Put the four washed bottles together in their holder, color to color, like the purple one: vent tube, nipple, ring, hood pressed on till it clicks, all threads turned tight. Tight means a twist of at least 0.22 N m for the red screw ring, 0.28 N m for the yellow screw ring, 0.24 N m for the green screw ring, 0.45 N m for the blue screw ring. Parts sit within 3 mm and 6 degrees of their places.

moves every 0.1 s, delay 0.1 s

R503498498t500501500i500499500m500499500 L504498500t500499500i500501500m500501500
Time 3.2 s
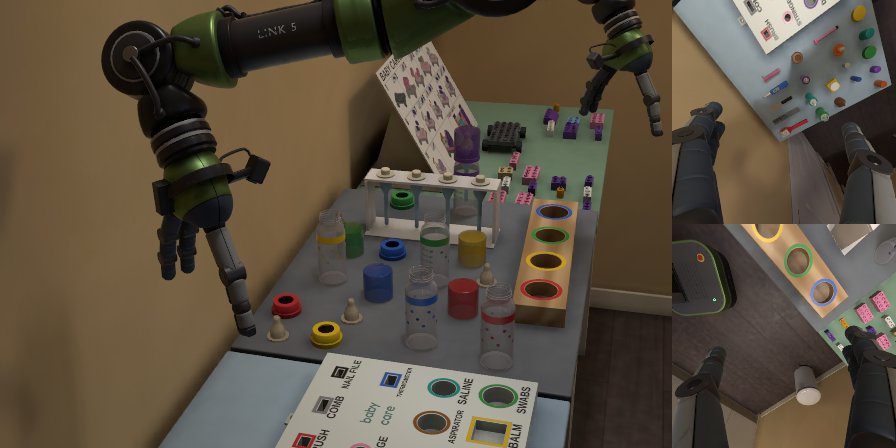C526 R615636632501600500443501582126t500425646i512574647m488574647e657544587 L460612454500600500558500418126t500575645i512426647m488426647e533531461

R503502499501503500500t500509500i500491500m500491500 L502499516500500502500t500491500i500509500m500509500
R502508501502507501500t500512500i500488500m500488500 L499501541499501505500t500488500i500512500m500512500
R501514503504512501500t500511500i500489500m500489500e509534493 L497502565498501509500t500489500i500511500m500511500
R501518504505515501500t500510499i500490499m500490499e512541490 L499503579498501511500t500489500i500511500m500511500e513528544
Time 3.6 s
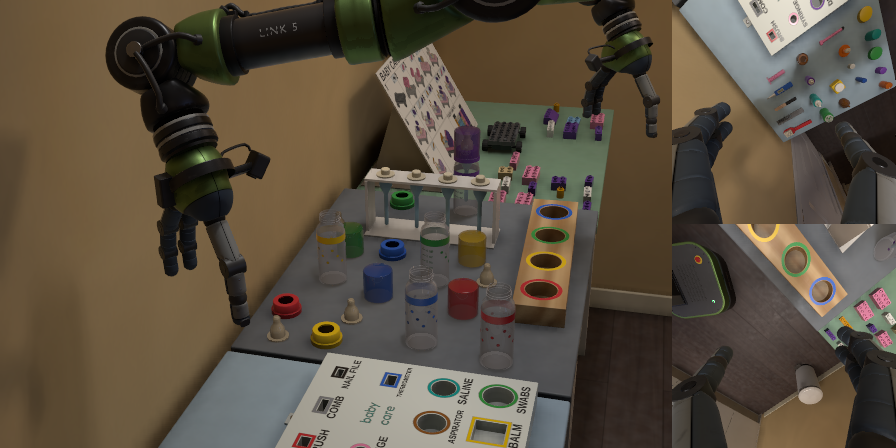C526 R615638632501600501446500584111t500435646i512563647m488563647e657546586 L459612461498600499557501418112t500565646i512436647m488436647e533532464

R502520504506518501500t500511500i500489500m500489500e510532493 L502503584499501512500t500489500i500511500m500511500e515527545
R503521503506521502500t500511500i500489500m500489500e510529493 L506503584500501512500t500489500i500511500m500511500
R504520501506523502500t500512500i500488500m500488500e513533491 L510503583500500512500t500489500i500511500m500511500
R505518498505524502500t500511500i500489500m500489500e516541486 L514502582501499513500t500489500i500511500m500511500
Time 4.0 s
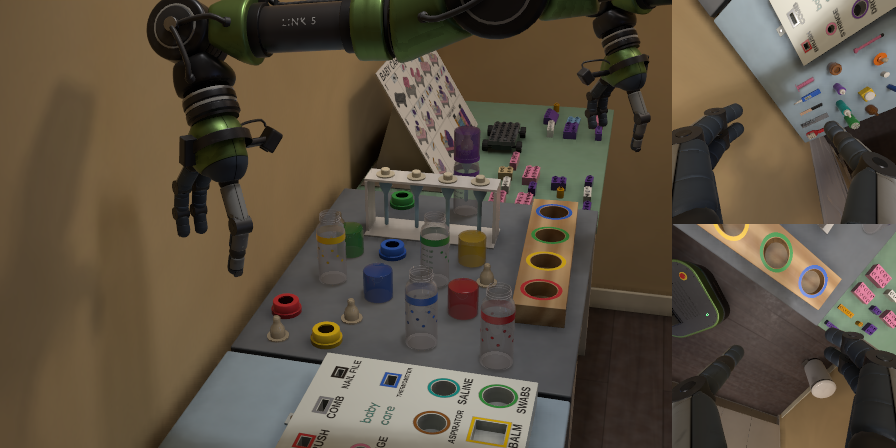C526 R614645635500600507465493593086t500448646i512551647m488551647e661558584 L457614489485599497556506417087t500553646i512449647m488449647e537540478

R507515495505525502500t500511500i500489500m500489500e519546483 L519502582502498514500t500489500i500511500m500511500
R509512494505525502500t500504500i500497500m500497500 L523502582503497515500t500499500i500500499m500500499
R510509493504526502500t500516498i500488499m500488499 L527502581504495515500t500490499i500508499m500508499
R511506491503526502500t500501500i500499500m500499500 L530502580505494516500t500496500i500504500m500504500
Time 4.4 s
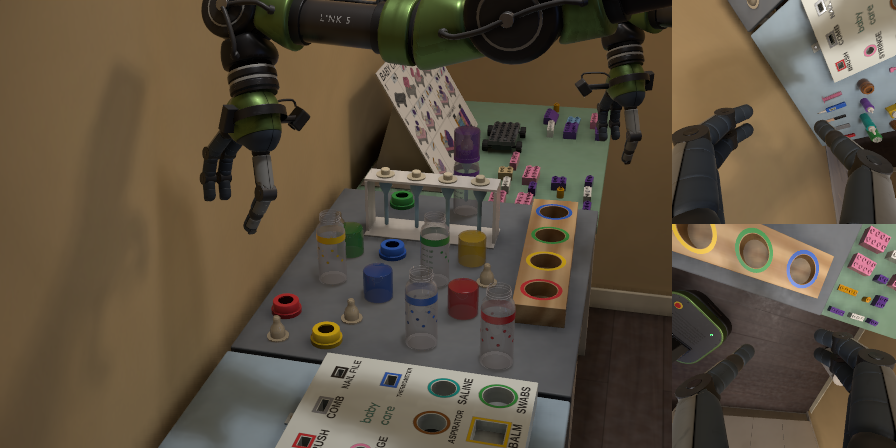C526 R616650634501599513492487599065t500458646i512541647m488541647e667573579 L461615516470595498556516419069t500543646i512457647m488457647e545551491

R511503490502526503500t500514497i500488498m500488498 L533502579507492517500t500495499i500505500m500505500
R511500489502525503500t500497500i500501500m500501500 L537502577508489518500t500491499i500507500m500507500
R512496488502525503500i500501500m500501500 L541502575512485520500t500480496i500515498m500515498
R512493488501525502500 L544503571515479522500t500501500i500501500m500501500
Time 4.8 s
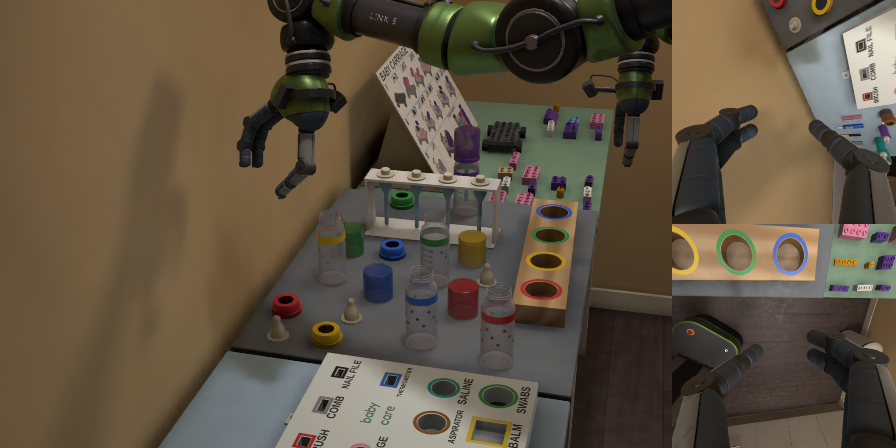C526 R619652631503599515521485597050t500467644i512534646m488534646e674586572 L470616542452588500559533427052t500534645i512465646m488465646e556561503

R513491488501526502500 L545505563519473522500i500496500m500496500
R514489489501526502500 L543506551522468521500
R515488489500526502500 L537508536525464518500t500505501
R515487489500526502500 L531511523527460515500
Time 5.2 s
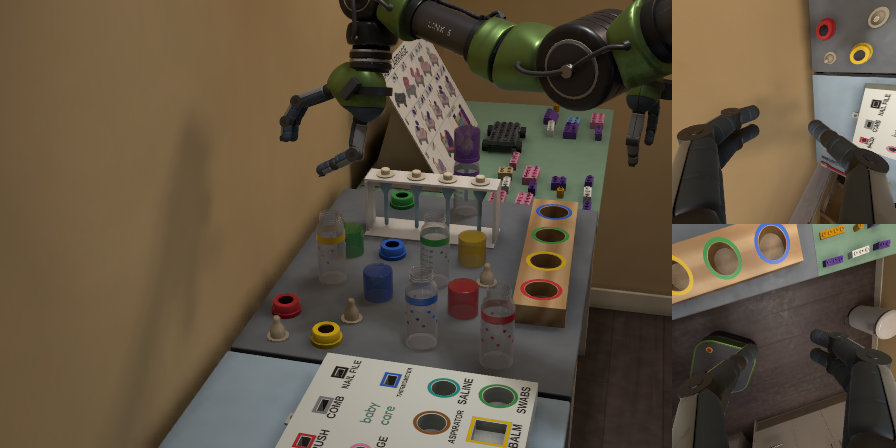C526 R623649627505599515549484586057t500462645i512536646m488536646e680594565 L483618563432573499566561455055t500536645i512465646m488465646e569572510

R515487489500526503500 L525514512528458511500
R516488489500525503500 L522518504529457508500
R518489489499525503500 L520521499530456504500
R520490488498525503500 L519523497530456500500
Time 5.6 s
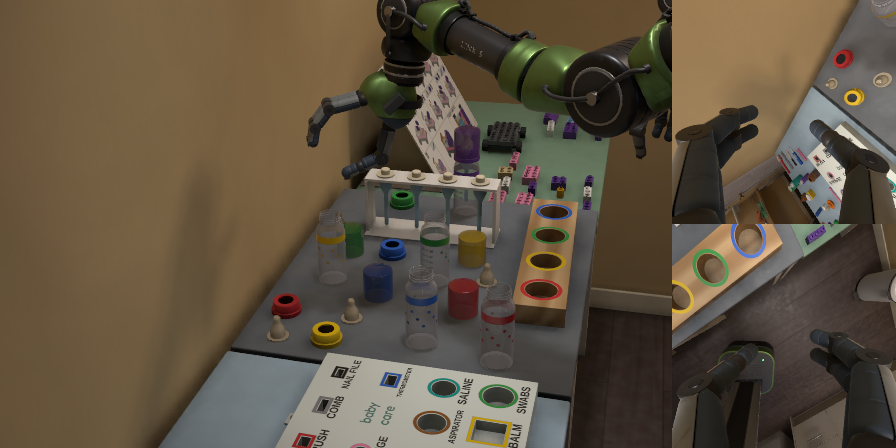C526 R628645624506599513572487568057t500462645i512536646m488536646e686600560 L491623568426566486565575509057t500538646i512464646m488464646e577581509

R521492486498526503500 L520525499531457497500
R522493484497526503500 L522526502531458493500
R524494482497525504500 L526526508532460491500
R525494480496525504500 L531525514533461487500
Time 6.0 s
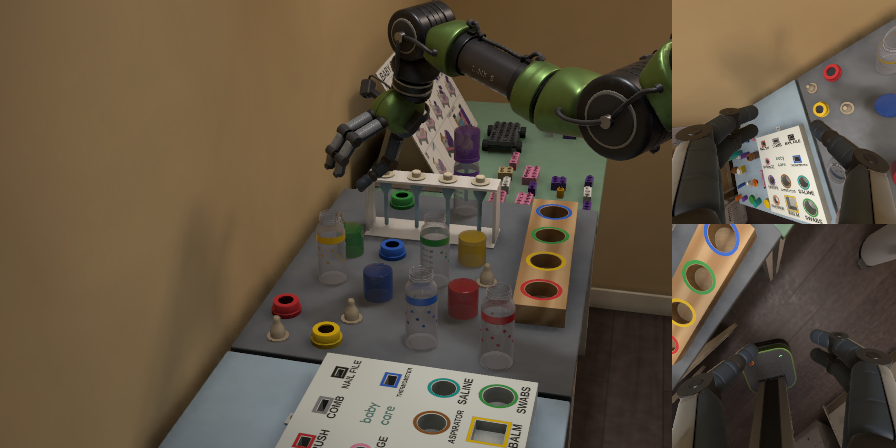C526 R634642620506599509589491545057t500462645i512536646m488536646e693605553 L498631568438574477550561562057t500538646i512464646m488464646e581586505

R524495478496523504500 L539522523534464485500
R522496478496521504500 L548518532535467482500
R519496480496518504500 L552513537533474482500
R516497482497515504500 L551506537528481483500
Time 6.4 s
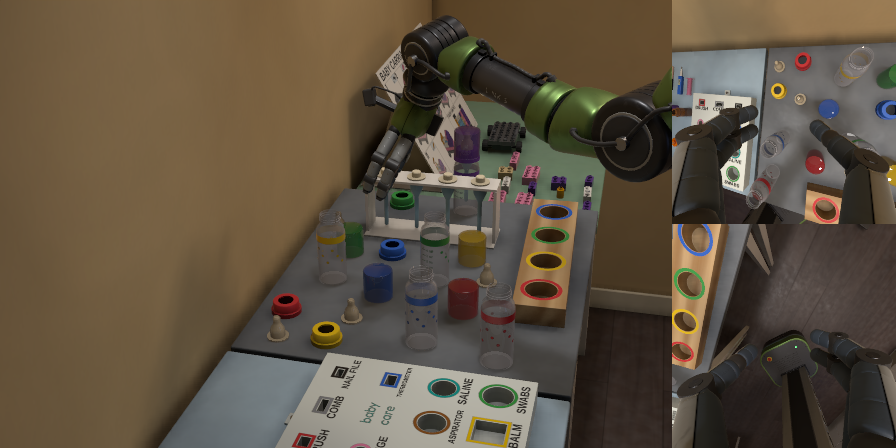C526 R642641613503600503598497521057t500462645i512536646m488536646e700610545 L511639576459590487524524594057t500538646i512464646m488464646e585592502

R511497486497510503500 L539502528520488488500
L523500516511494493500
R503499496
R501499499500501500500
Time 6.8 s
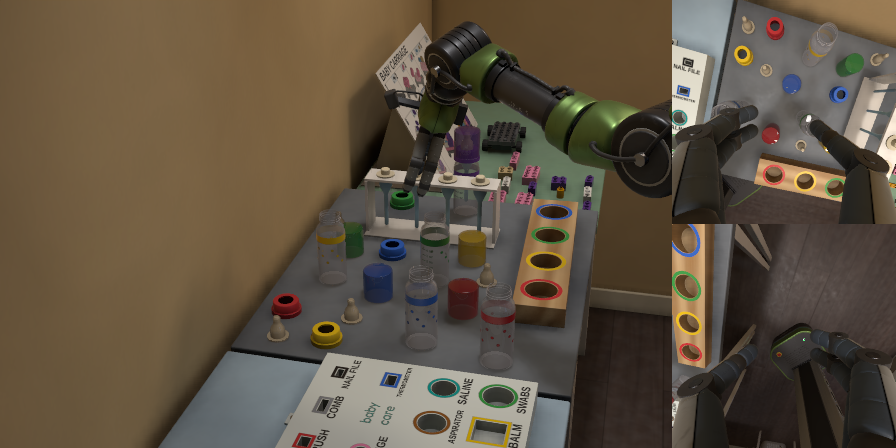C526 R645640609500600500600500509057t500462645i512536646m488536646e704612540 L523640586472596503512501599057t500538646i512464646m488464646e590596499

hold
hold
hold
hold
R501499498 L502498498
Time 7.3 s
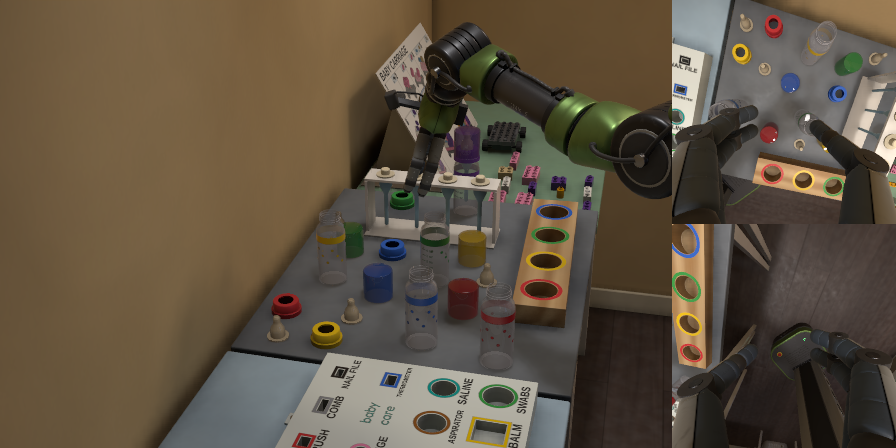C526 R645640609500600500600500509057t500462645i512536646m488536646e704612539 L523640586472596503512500599057t500538646i512464646m488464646e590596499

R501499498
L501498498
hold
hold
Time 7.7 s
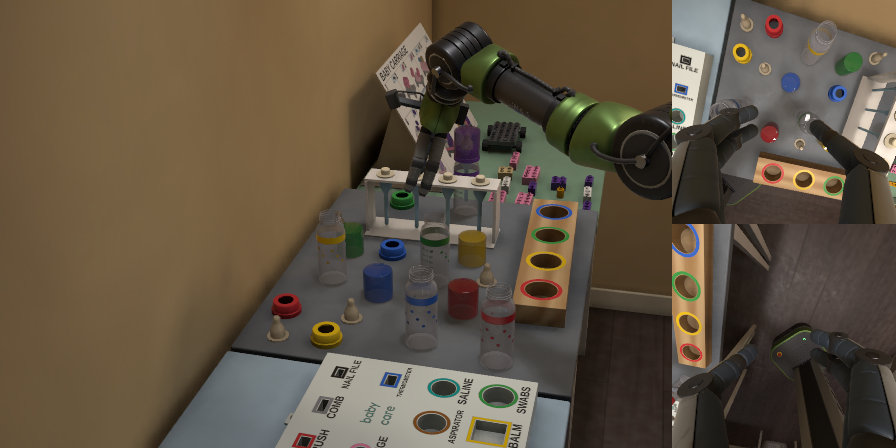C526 R645640609500600500600500509057t500462645i512536646m488536646e704613539 L523640586472596503512500599057t500538646i512464646m488464646e590596499

hold
L501499499 B502496503
B507491507
B512484513
R502501502 B516478518
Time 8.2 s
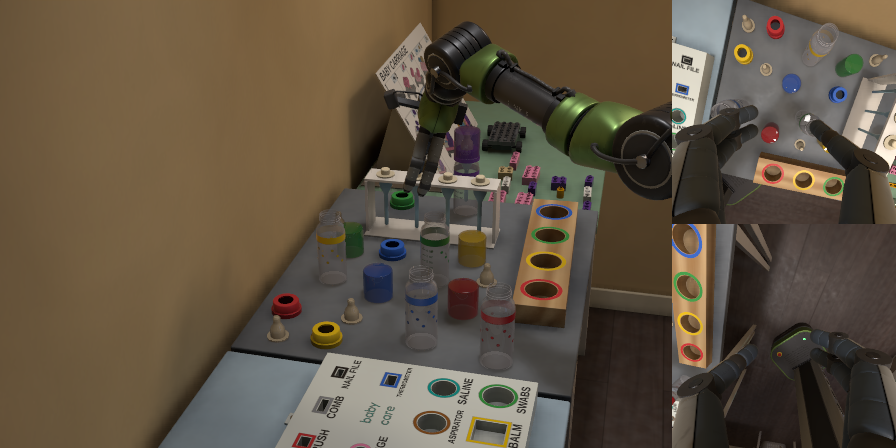C526 R644640610500600500599500510057t500462645i512536646m488536646e704613541 L522640585472596503511500599057t500538646i512464646m488464646e591596500

B520471523
B525465527
B529460531
B533456535
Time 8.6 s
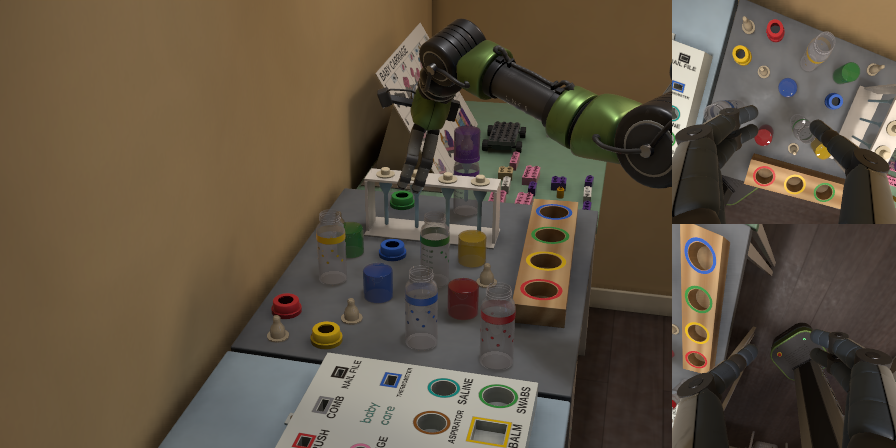C526 R640640622500600500599500517057t500462645i512536646m488536646e704612555 L520640589472596501504500600057t500538646i512464646m488464646e593596507

B536452539
B539449542
B541446544
B543443546
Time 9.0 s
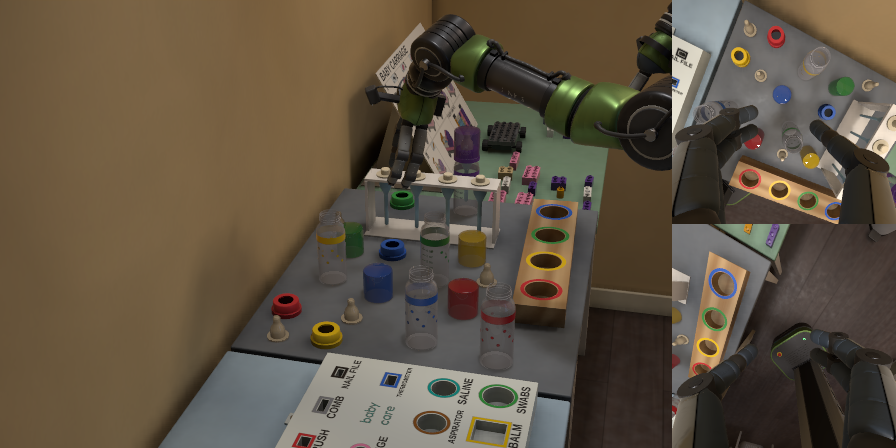C526 R630640640500600500596500528057t500462645i512536646m488536646e702612580 L515640594472596498492500600057t500538646i512464646m488464646e597596520

B545441547
B546440549
B546439549
B545439549
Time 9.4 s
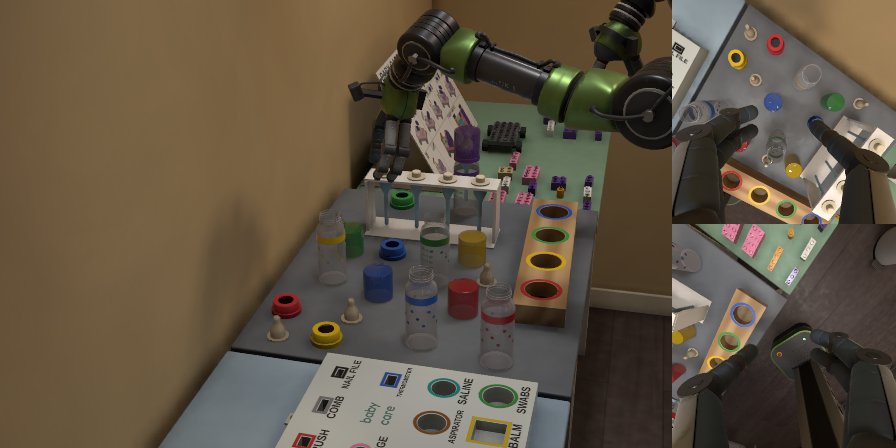C526 R616640661500600500591500541057t500462645i512536646m488536646e695613610 L508640599473596494479500598057t500538646i512464646m488464646e599596537

B544441548
B544443546
B542445544
B540447542
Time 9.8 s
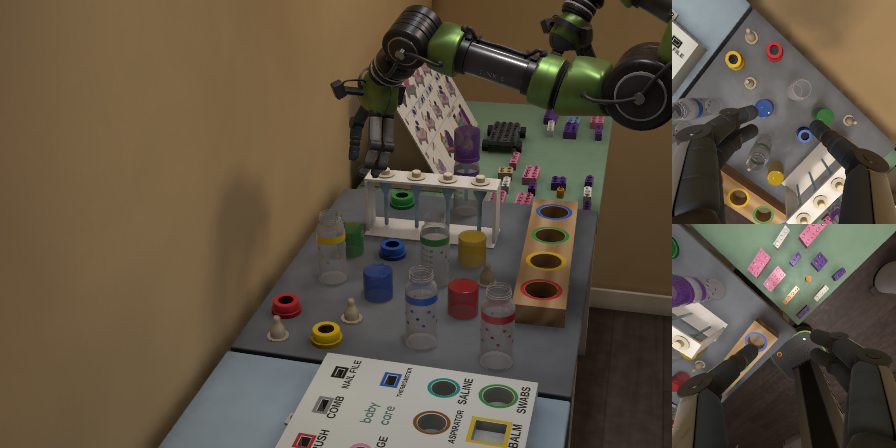C526 R599640680500600500585500553057t500462645i512536646m488536646e684613640 L500640604474596490466500594057t500538646i512464646m488464646e599596554

B536451540
B533455536
B529460532
B526465528
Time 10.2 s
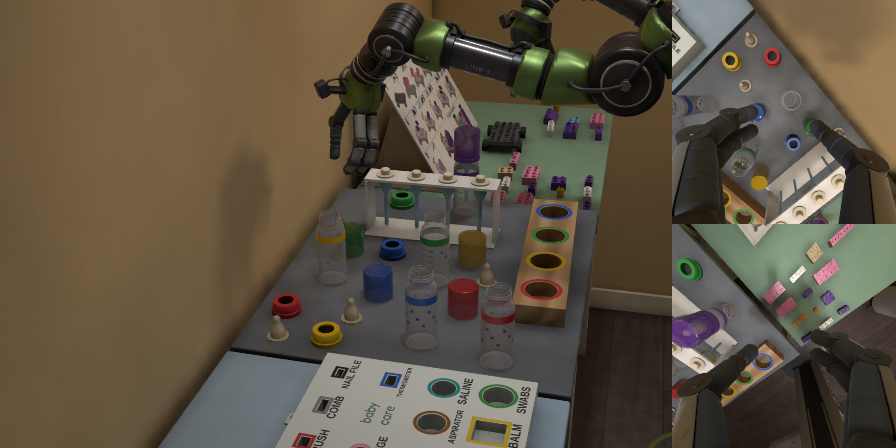C526 R584640693500600500579500562057t500462645i512536646m488536646e672613664 L494640607475596487456500590057t500538646i512464646m488464646e598596569

B522471524
B517476519
B512482514
B508489509
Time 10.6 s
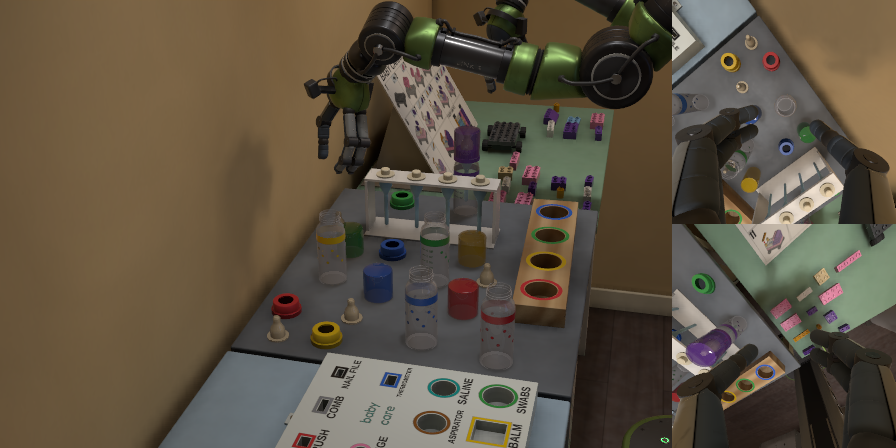C526 R574640699500600500574500567057t500462645i512536646m488536646e663613677 L490640608476596486450500587057t500538646i512464646m488464646e596597577

hold
hold
hold
L497503496
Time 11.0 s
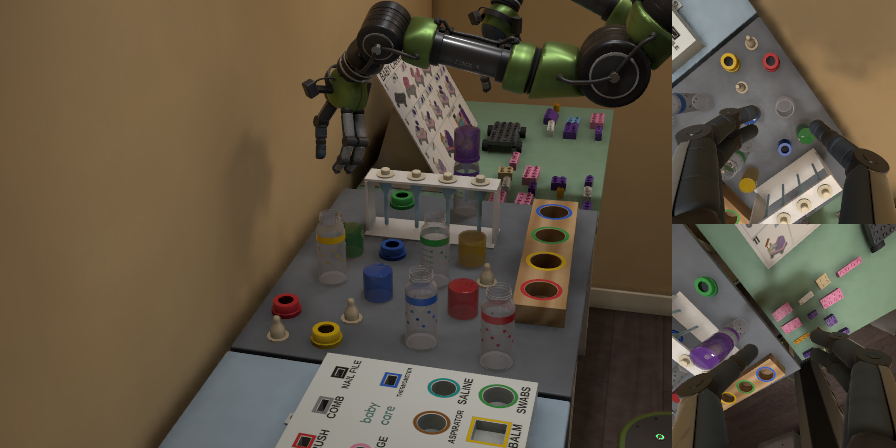C526 R572640700500600500574500568057t500462645i512536646m488536646e661613680 L489640607476596486449500586057t500538646i512464646m488464646e595597579

L494510496
L493526499
L495540503
L498547504
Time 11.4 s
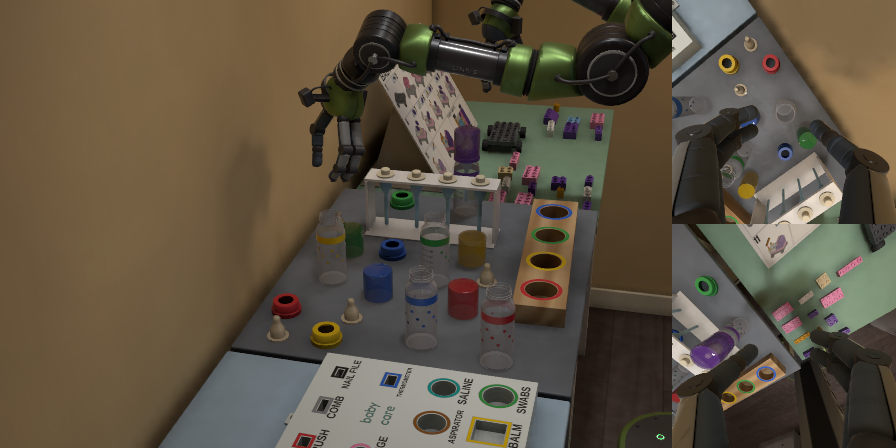C526 R572640700500600500574500568057t500462645i512536646m488536646e661613680 L487645606476596486449500586057t500538646i512464646m488464646e594596579

L501543502
L502529500
hold
hold
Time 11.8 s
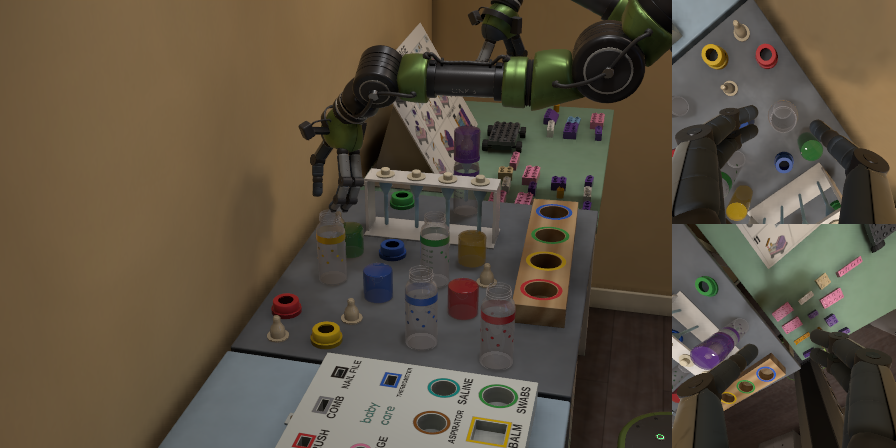C526 R572640700500600500574500568057t500462645i512536646m488536646e661613680 L487658607476596486449500586057t500538646i512464646m488464646e593595579

hold
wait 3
L500499500
hold
hold
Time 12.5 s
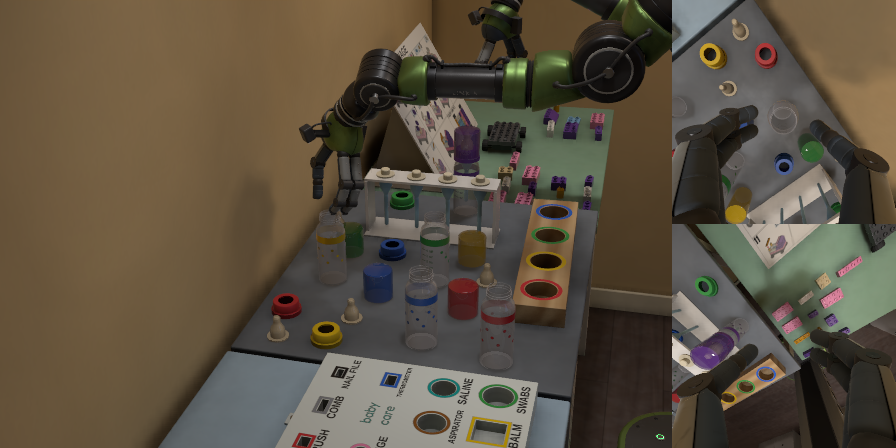C526 R572640700500600500574500568057t500462645i512536646m488536646e661613680 L487659607476596486449500586057t500538646i512464646m488464646e593595579

hold
hold
L502508501
L502518503501500499500
L503527503
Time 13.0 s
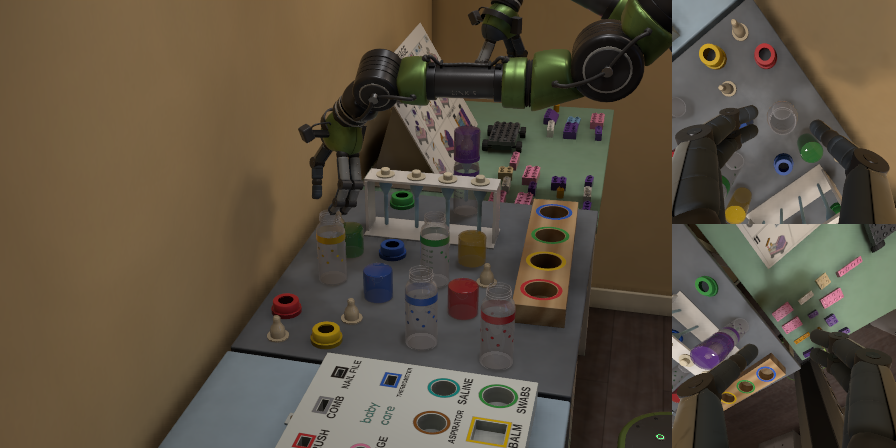C526 R572640700500600500574500568057t500462645i512536646m488536646e661613680 L486659607476596486449500586057t500538646i512464646m488464646e593594580

L502530502
L502531500
L501528500
L502520499
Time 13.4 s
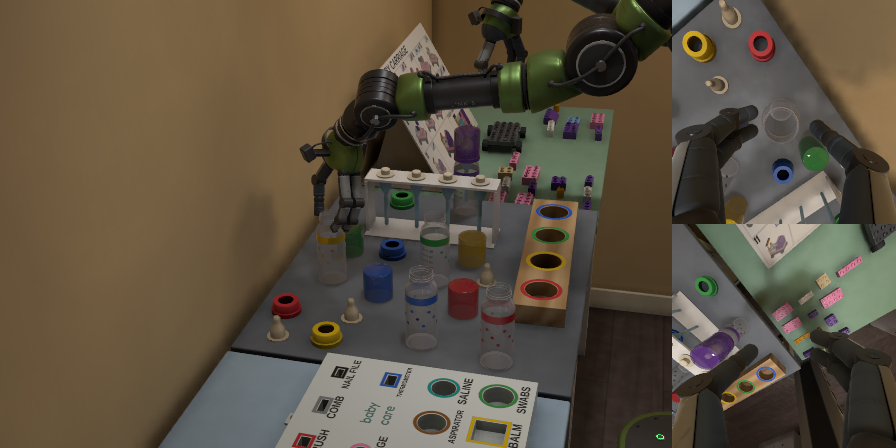C526 R572640700500600500574500568057t500462645i512536646m488536646e661613680 L487669608477596487449500586057t500538646i512464646m488464646e590592580

hold
hold
hold
hold
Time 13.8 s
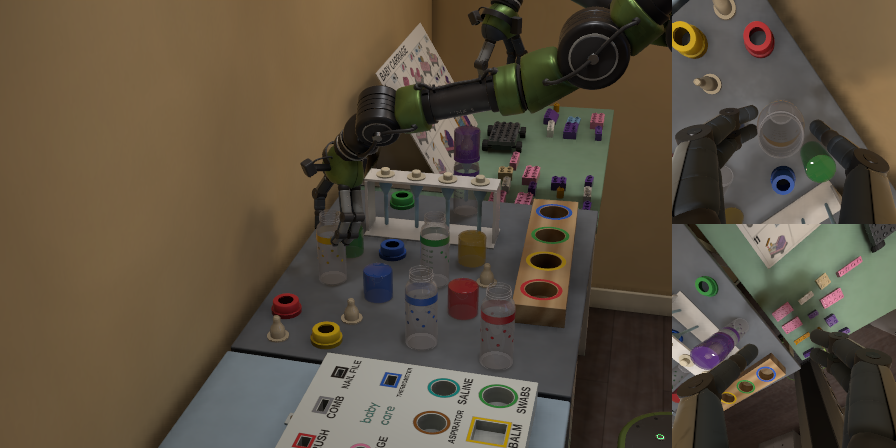C526 R572640700500600500574500568057t500462645i512536646m488536646e661613680 L487674608477596487449500586057t500538646i512464646m488464646e588590581

hold
R491498490500499500500t500504500i500496500m500496500 Lt500496500i500504501m500504501
R481498479500497500500t500512500i500488500m500488500 L502498499t500495500i500505501m500505501
R467500466500496500500 Lt500495500
R459504457500495500500t500502500i500498500m500498500 Lt500495500i500505500m500505500
